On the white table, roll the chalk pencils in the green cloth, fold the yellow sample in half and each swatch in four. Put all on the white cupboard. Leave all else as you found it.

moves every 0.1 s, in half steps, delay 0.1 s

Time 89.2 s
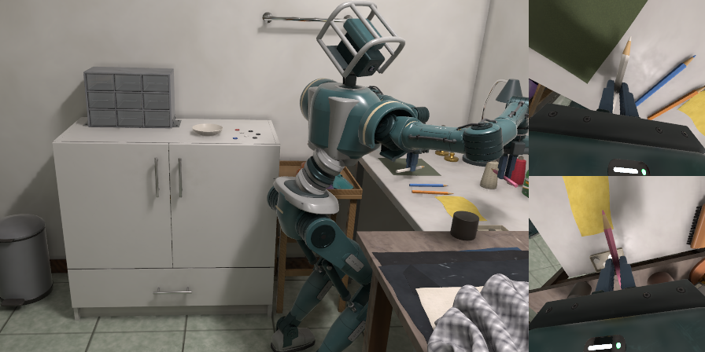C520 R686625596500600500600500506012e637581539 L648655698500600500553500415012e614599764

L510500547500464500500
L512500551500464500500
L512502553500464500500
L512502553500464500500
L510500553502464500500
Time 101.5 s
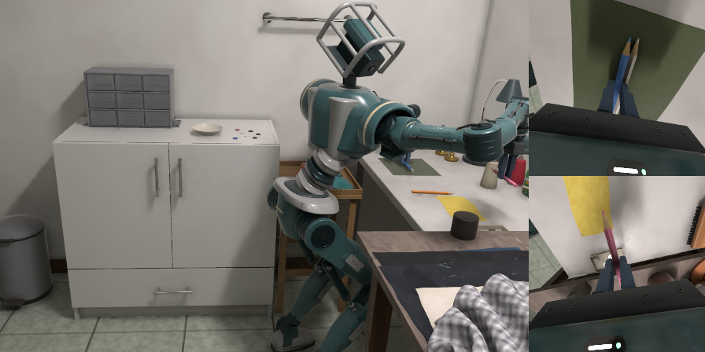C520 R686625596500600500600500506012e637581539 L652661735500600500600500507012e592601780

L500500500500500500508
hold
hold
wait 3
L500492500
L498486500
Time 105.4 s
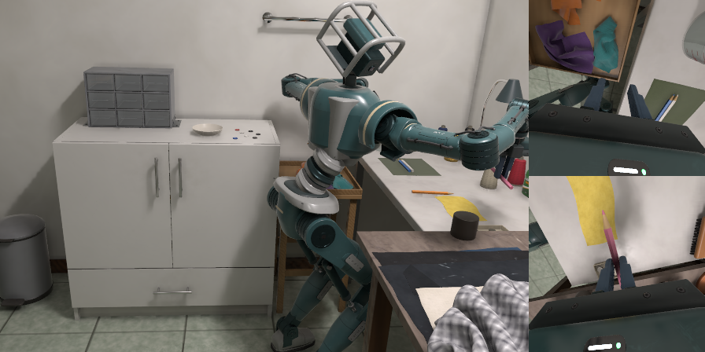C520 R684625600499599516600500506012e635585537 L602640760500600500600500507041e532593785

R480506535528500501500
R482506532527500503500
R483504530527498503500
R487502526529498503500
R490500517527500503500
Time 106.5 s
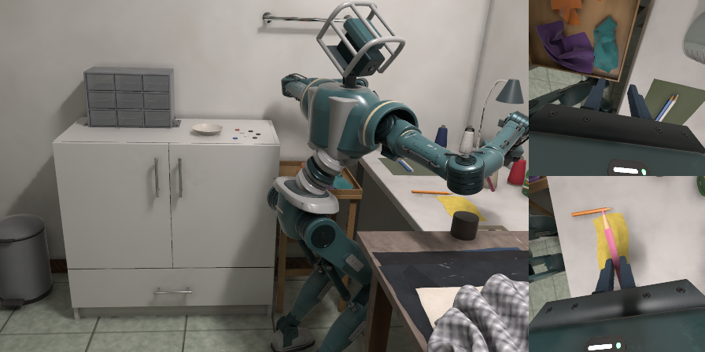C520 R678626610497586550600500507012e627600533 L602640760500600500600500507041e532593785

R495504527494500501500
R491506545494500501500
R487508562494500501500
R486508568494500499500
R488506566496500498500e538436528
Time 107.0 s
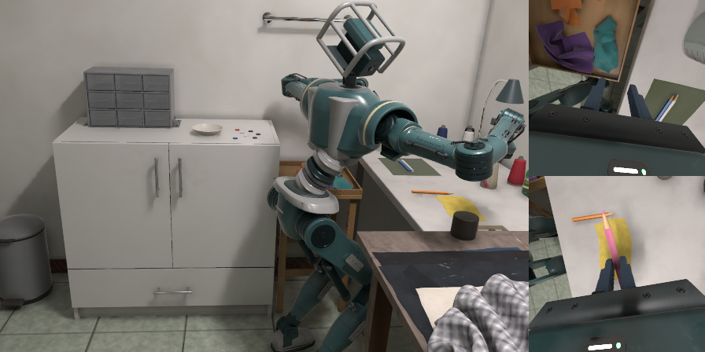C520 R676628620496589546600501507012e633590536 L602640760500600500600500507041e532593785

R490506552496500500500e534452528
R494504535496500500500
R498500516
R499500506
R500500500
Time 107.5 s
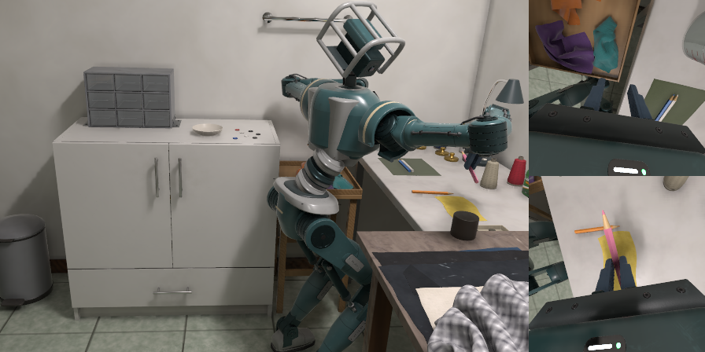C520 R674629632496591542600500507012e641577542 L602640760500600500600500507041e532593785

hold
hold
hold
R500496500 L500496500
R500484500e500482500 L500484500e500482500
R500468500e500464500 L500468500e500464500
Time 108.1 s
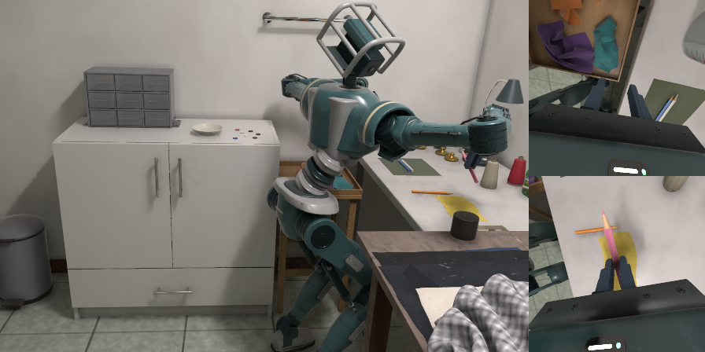C520 R674629632496590543600500507012e641577542 L602639760500600500600500507041e532593785

R500454500e500456500 L500456500e500456500
R500448500e500456500 L500448500e502458500
R500452500e500456500 L500452500e502460500
R500460500e500460500 L500460500e500460500
R500462500e500460500 L500462500e500460500
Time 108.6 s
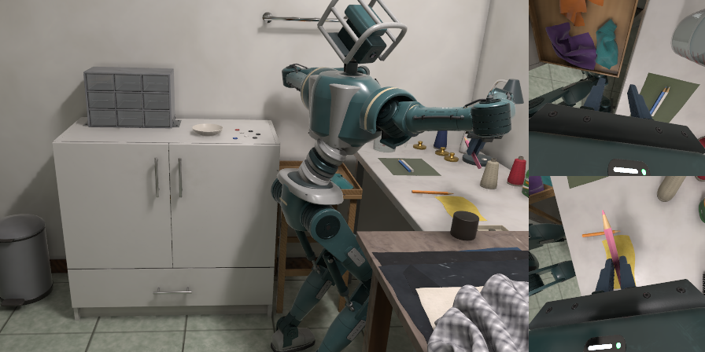C520 R674616632497590542600500507012e641566542 L602626760500600500600500507041e532583785

R500464500e500460500 L500464500e500460500
R498474500e502464500 L500474500e500462500
R498490500 L500488500e500478500
L500498500
hold
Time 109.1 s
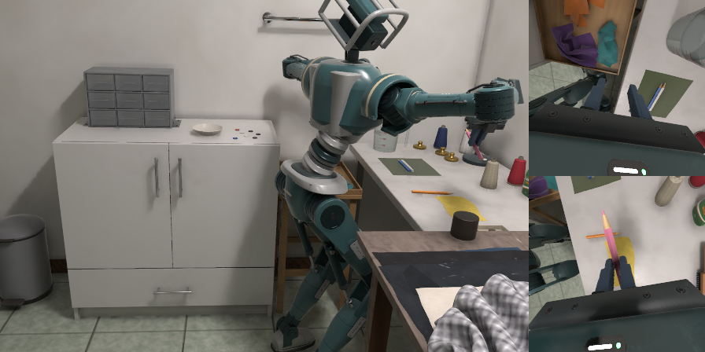C520 R674609632496590542600500507012e641557542 L602620760500600500600500507041e532573785

hold
hold
R503498490502500500500
R505498477504500500500
R506498463506500499500
R506498453
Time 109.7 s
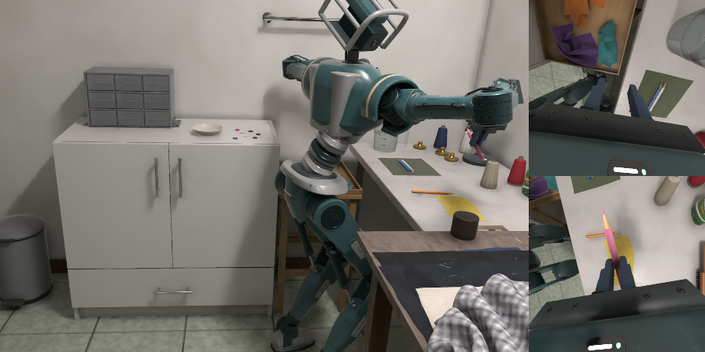C520 R675609630497590544600500507012e639560540 L602620760500600500600500507041e532573785

R508498449504500502500
R506500449506500501500
R505500459506500499500
R505500473504500500500
R503500488
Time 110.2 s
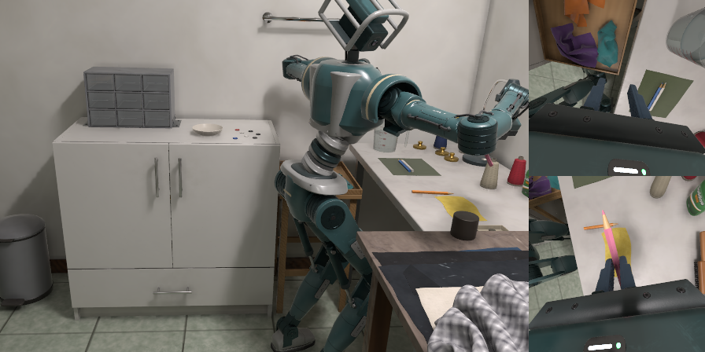C520 R676609617497587549600500507012e630576534 L602620760500600500600500507041e532573785

L500500500
hold
hold
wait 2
Re500512500
hold
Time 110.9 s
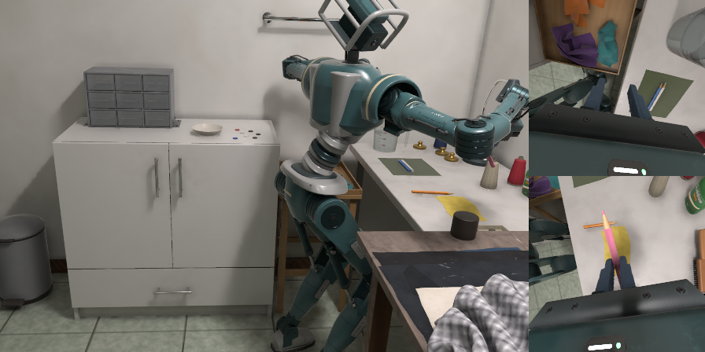C520 R677609615497587549600500507012e629578534 L602620760500600500600500507041e532573785

Re502520502
Re504526503
Re507528507
Re505528505
Re507538509
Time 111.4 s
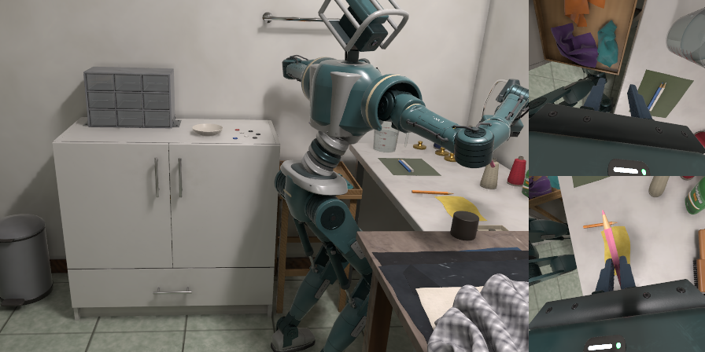C520 R677609615497587549600500507012e630584535 L602620760500600500600500507041e532573785

Re510548513
R500500502e512544517
hold
hold
hold
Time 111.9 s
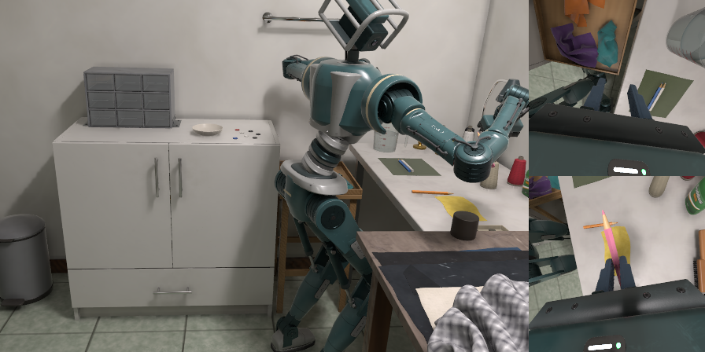C520 R677609615497587549600500507012e633593538 L602620760500600500600500507041e532573785

R497502512496498498500
R496506521490500499500
R493508529488500499500e527476509
R492510537490500499500e540520528
R494512547490500499500
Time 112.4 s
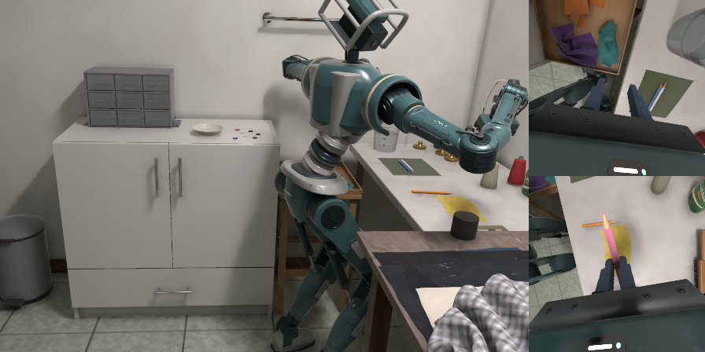C520 R676610619497590544600500507012e636588538 L602620760500600500600500507041e532573785

R489516562488500499500
R485520576486500500500
R486522584486500498500e570532584
R484524585488500497500e562512579
R483526581488500499500e555500576
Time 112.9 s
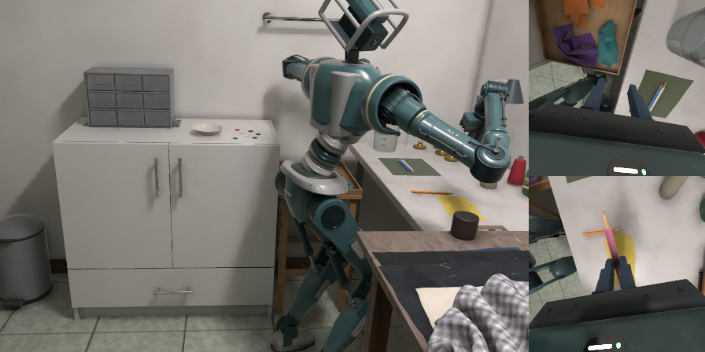C520 R673615637498594533600500507012e654600557 L602620760500600500600500507041e532573785

R485526574488500499500e549490573
R486528568488500499500e542484565
R485532564488500499500e534494568
R485536562490500499500e526502569
R484538564490500499500e524496568
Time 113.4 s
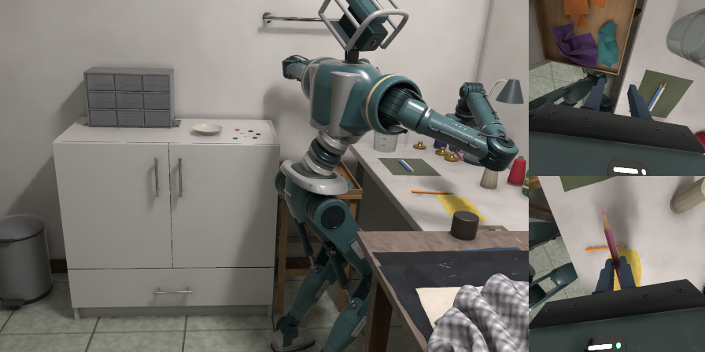C520 R669623657499598521600500507012e667598577 L602620760500600500600500507041e532573785

R484542564490500497500e519500572
R484544564490500497500
R483544562490500499500
R481542563488500499500
R481540563488500499500
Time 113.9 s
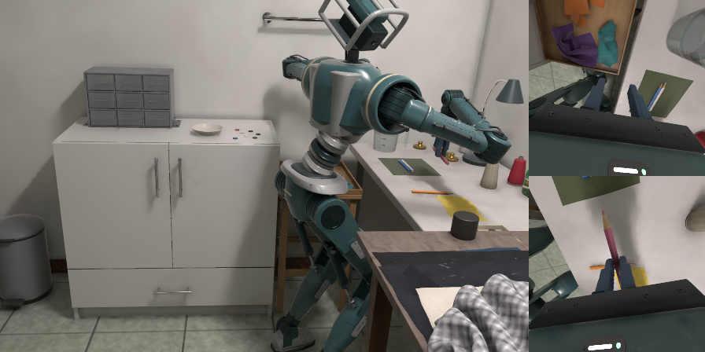C520 R665635675500599511600499507012e671600598 L602620760500600500600500507041e532573785

R483538562490500499500
R483534562490500499500
R482528565492500499500
R480522569496500498500
R478520573
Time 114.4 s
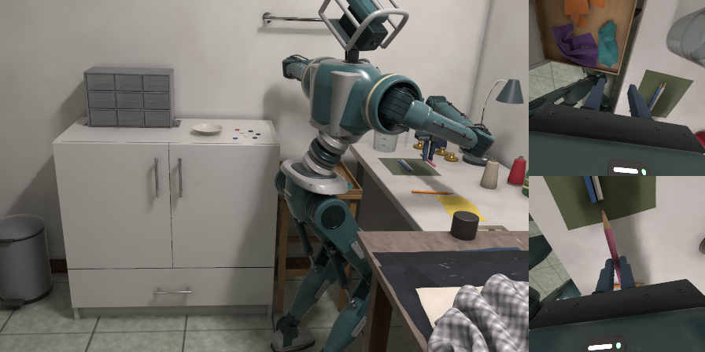C520 R660644693500600500600500507012e669603620 L602620760500600500600500507041e532573785

R477518577
R475516578
R475514578
R477514575
R478514569
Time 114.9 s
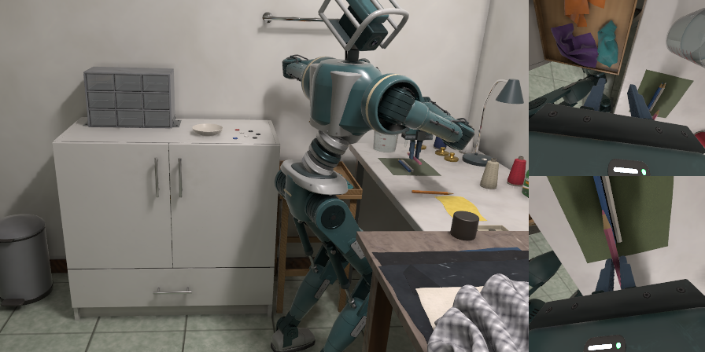C520 R654649714500600499600500507012e661603640 L602620760500600500600500507041e532573785

R483512560
R488512548
R492514535
R495516527
R498518518
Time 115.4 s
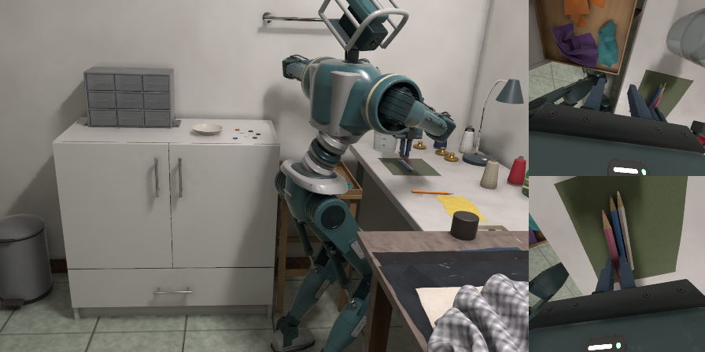C520 R650653729501600499600500507012e652601654 L602620760500600500600500507041e532573785

R500518514
R497516512
R499514510
R499510506
hold
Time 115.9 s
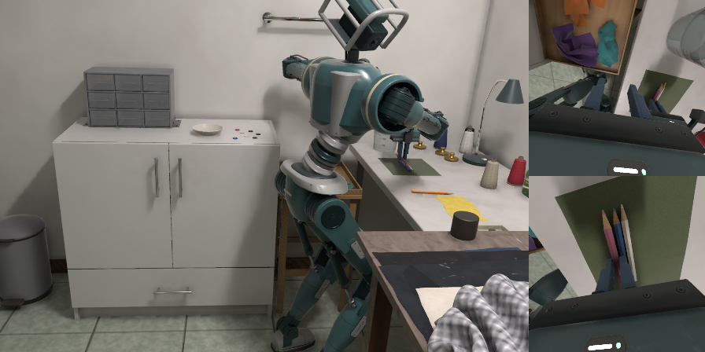C520 R649658733501600500600499507012e648601658 L602620760500600500600500507041e532573785

hold
R500502500
R500506500
R500508502
R500508502
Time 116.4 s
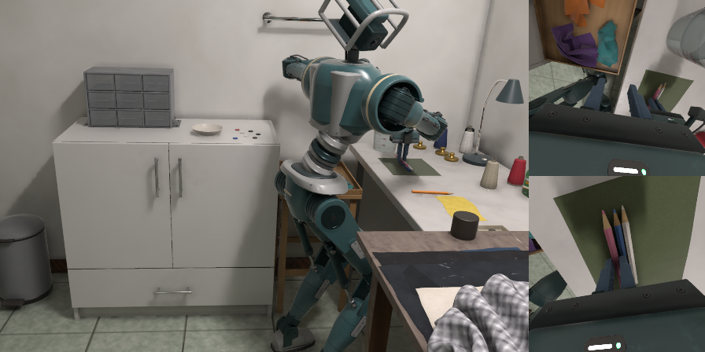C520 R649659733501600500600499507012e647602659 L602620760500600500600500507041e532573785

R500508500
R500508500
R500506500
hold
hold
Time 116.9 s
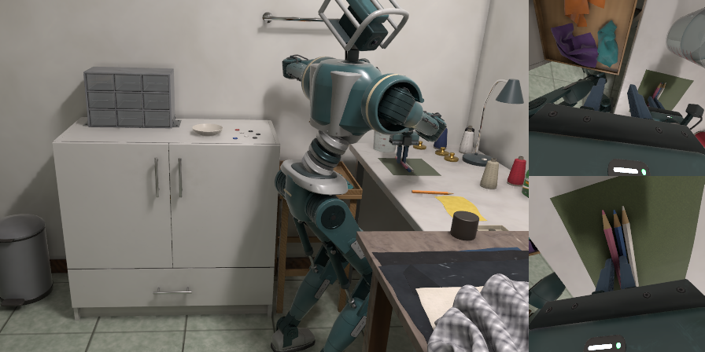C520 R649661733501600500600499507012e647602659 L602620760500600500600500507041e532573785

hold
R500500500500500500508
hold
hold
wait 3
R500492498
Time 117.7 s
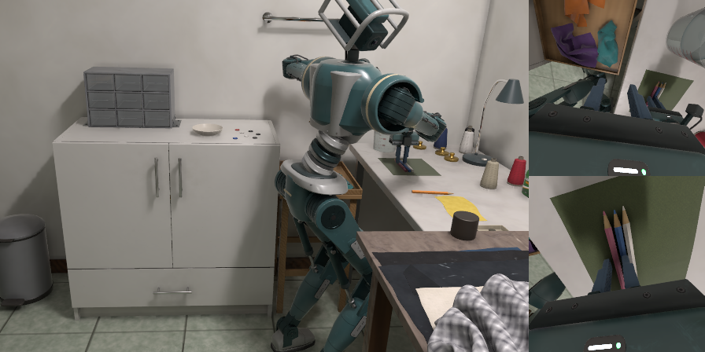C520 R649661733501600500600499507020e647602659 L602620760500600500600500507041e532573785

R501482494
R503474490e519488490
R503470488
R502474486
R502480482500502500500
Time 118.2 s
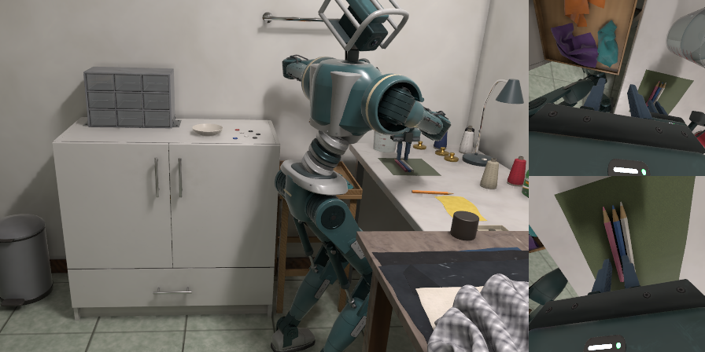C520 R649656731501600500600499507020e650600657 L602620760500600500600500507041e532573785

R503490477500516500500
R505498473500530500503
R504500467500536502500
R505500459500536502500
R508502451498536500500
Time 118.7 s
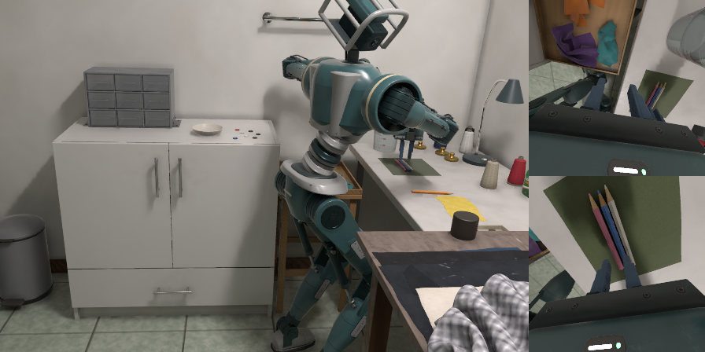C520 R650653725500600500599500488023e655603650 L602620760500600500600500507041e532573785

R510502446498536500500
R507502441500536500500
R509502437500536500500
R510502432500538500500e521518439
R510502430498538500503e521512437
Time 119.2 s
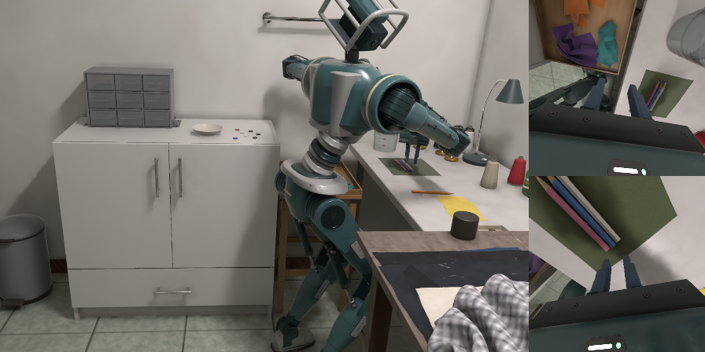C520 R652654709500600500589500455023e660609636 L602620760500600500600500507041e532573785

R510502430498536500500e524500433
R512502428500536500500e522498431
R512502428500536500500e516504430
R510502428500536502500e508508431
R510502430500536502500e510494432
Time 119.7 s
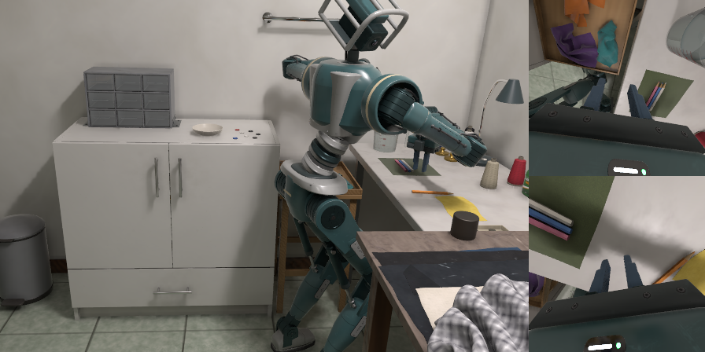C520 R655654690501600500568499427026e666611617 L602620760500600500600500507041e532573785

R508504433498536500503e510488434
R509504437498536500500e503494437
R509502441500536500500
R508502447500538500500
R506504453498538500500
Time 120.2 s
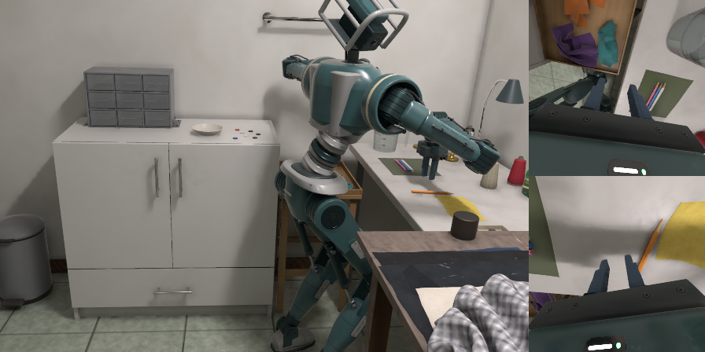C520 R657655671500600500539500408029e667610598 L602620760500600500600500507041e532573785

R505504459498536500500
R504504465500536500500
R503504473500536500500
R504506481500534500500
R503510490500520500500
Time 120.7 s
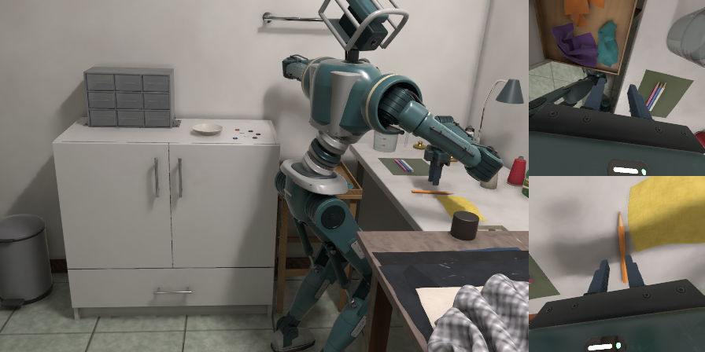C520 R658656661500600500504500400029e664612587 L602620760500600500600500507041e532573785

R501516494500506500497
R500518496
R500516498
hold
R500502500
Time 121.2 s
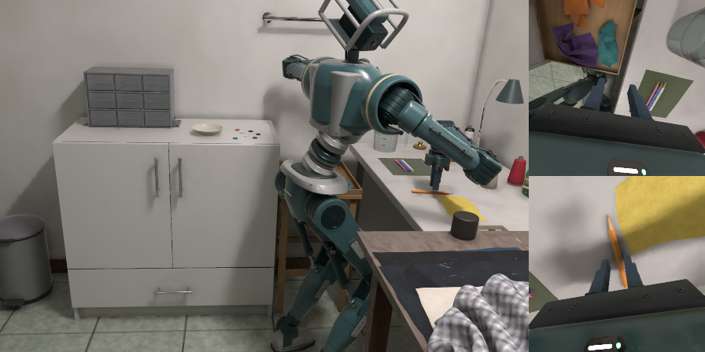C520 R659659659500600500495500400026e662613585 L602620760500600500600500507041e532573785

hold
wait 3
R500504500
R500508500
R500512498
R500514498500500500497
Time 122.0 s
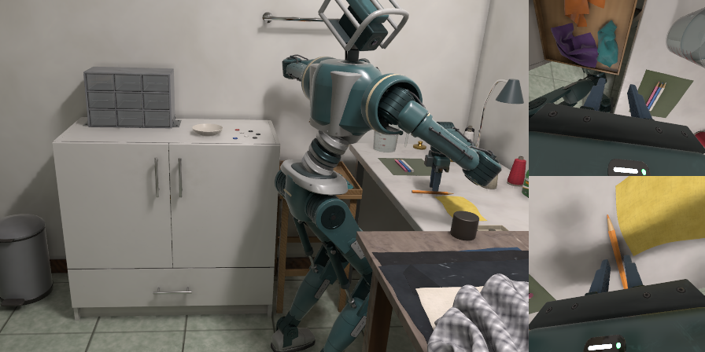C520 R659661659500600500495500400026e662614585 L602620760500600500600500507041e532573785

R500516498
R500516498
R502512498
R502508498
hold
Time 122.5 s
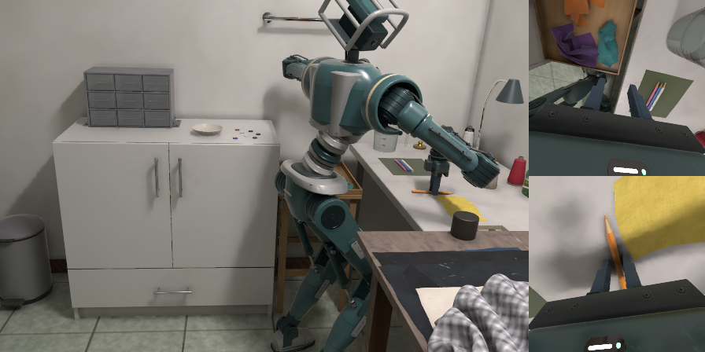C520 R659664658500600500495500400023e661615584 L602620760500600500600500507041e532573785

hold
R500502500500500500496
hold
R500502498500500500496
hold
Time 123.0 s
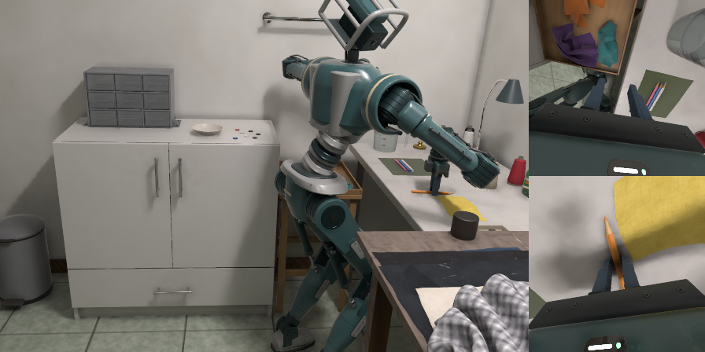C520 R659665658500600500495500400019e661615584 L602620760500600500600500507041e532573785

R498502500498500500496
hold
R500502500500500502497
hold
R500502500500500500497
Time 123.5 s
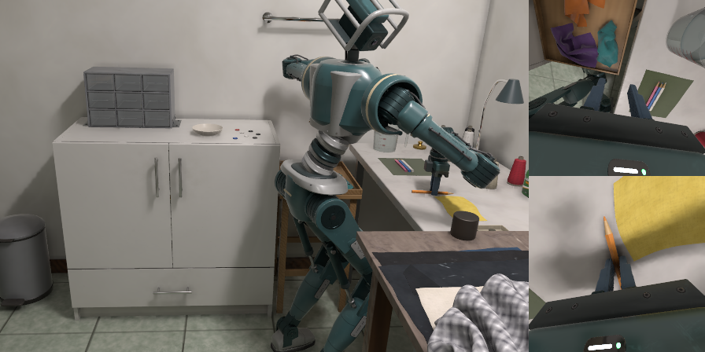C520 R659665658500600500495500400012e661615584 L602620760500600500600500507041e532573785

hold
hold
R498490500
R498480504
R499466508
R499458510
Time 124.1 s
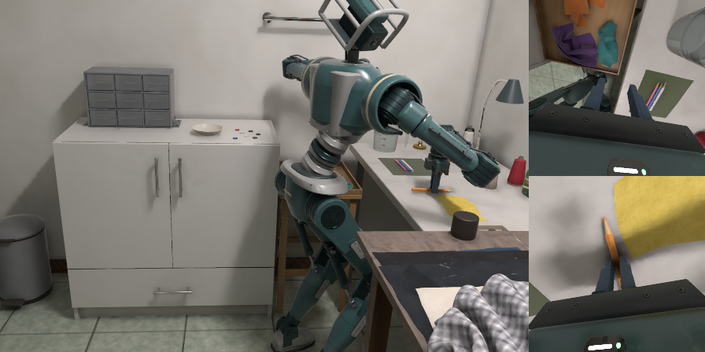C520 R659662659500600500495499400012e661615584 L602620760500600500600500507041e532573785

R499464512e516484516
R500474514500498500500
R498486518500484500500
R499496524500470500500
R496500533500464500500
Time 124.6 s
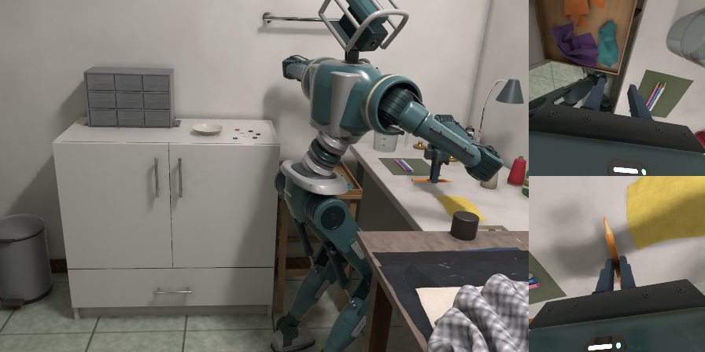C520 R658655663500600500503500400012e665612589 L602620760500600500600500507041e532573785

R497500539500464500500
R496500547500464500500
R494500553500462500500
R493500559500462500500
R491500561500464500500
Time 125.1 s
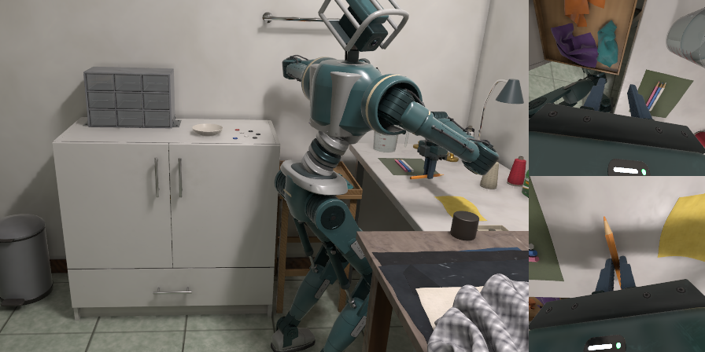C520 R657655675500600499538499407012e667611601 L602620760500600500600500507041e532573785

R492498565500464500500
R490500570500464500500
R491500574502464500500
R491500574502464500500
R492498571500464500500
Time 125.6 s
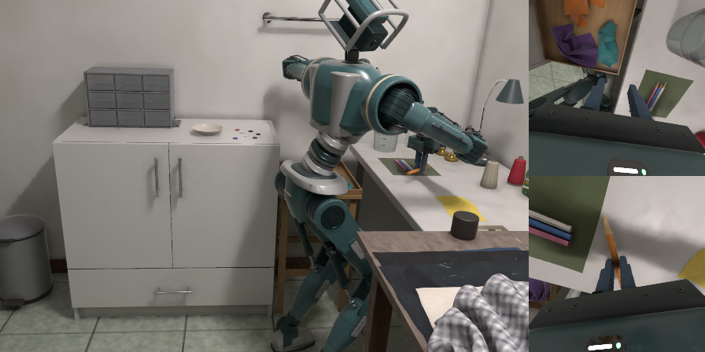C520 R655655694500600499567500426012e667608620 L602620760500600500600500507041e532573785

R490498572500464500500
R490500572502464500500
R490500570502464500500
R492500565500462500500e479472561
R493498561500462500500e477474557
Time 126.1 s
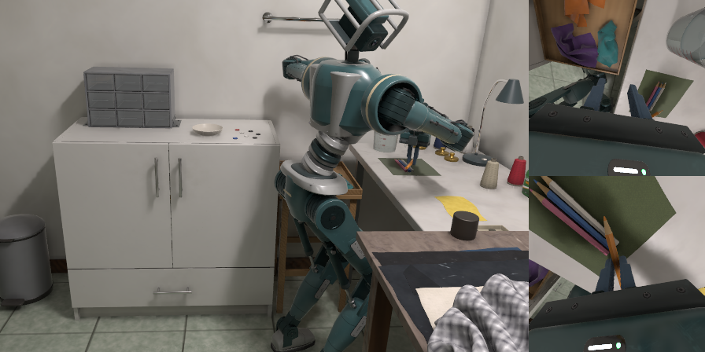C520 R653655714500600499589500454012e662604639 L602620760500600500600500507041e532573785

R494500555502464500500e474482551
R492500551502464500500
R493500545502464500500
R497500539502464500500
R497500529500464498500
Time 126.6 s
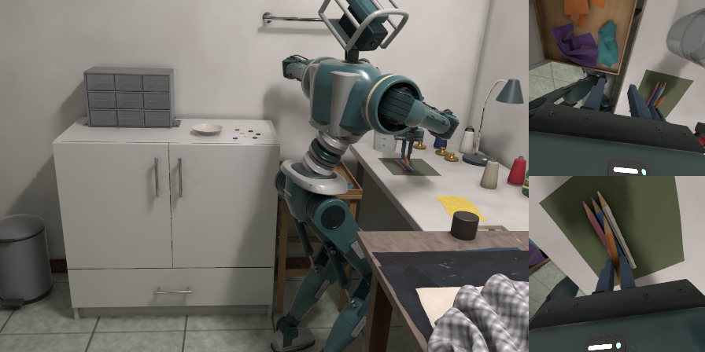C520 R651655728500600500599500487012e655598653 L602620760500600500600500507041e532573785

R496500521500466498500
R498502514500478500500
R499508508
R501514506
R499520506
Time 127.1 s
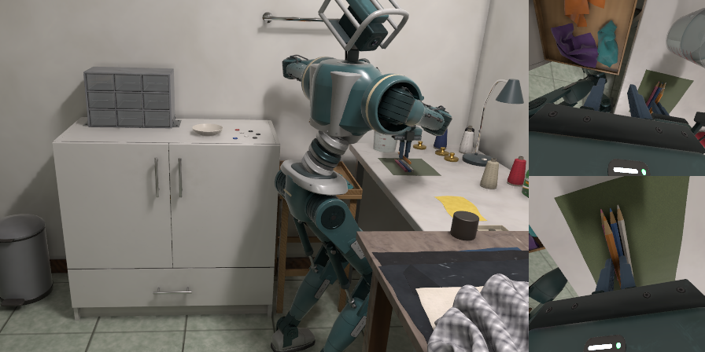C520 R651656733500600499600500507012e650597658 L602620760500600500600500507041e532573785

R499522506
R500520504
R500516502
R500510502
R500504502
